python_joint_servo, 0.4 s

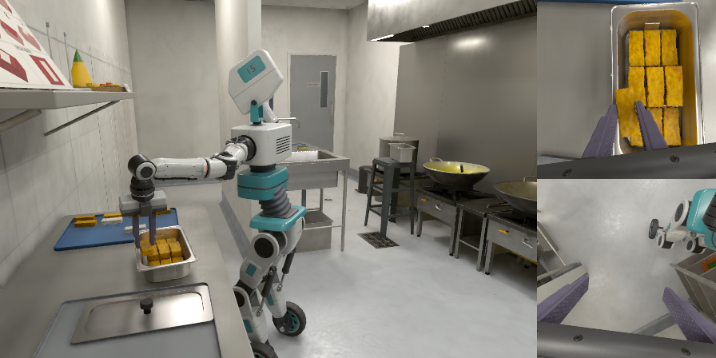R joints 153 -17 90 90 28 105 98, 233 -451 423, 0 0 -100, 0 100 0, 128. L joints 95 115 -80 48 -86 102 -102, 80 774 102, 21 -15 -97, -60 -80 0, 32. Torso joints 351. Base. Camera -719 1567 555, 41 -88 -23, -91 -42 -1
right.servo_j([2.674, -0.294, 1.566, 1.567, 0.485, 1.837, 1.704])
right.gripper.move(0.128)
left.servo_j([1.651, 2.015, -1.405, 0.845, -1.503, 1.780, -1.781])
left.gripper.move(0.032)
torso.move(0.351)
base.move(0.000, 0.000, 0.000)

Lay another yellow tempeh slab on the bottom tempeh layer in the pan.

right.servo_j([2.674, -0.293, 1.566, 1.567, 0.485, 1.837, 1.704])
left.servo_j([1.567, 1.965, -1.358, 0.615, -1.530, 1.816, -2.084])
left.gripper.move(0.030)
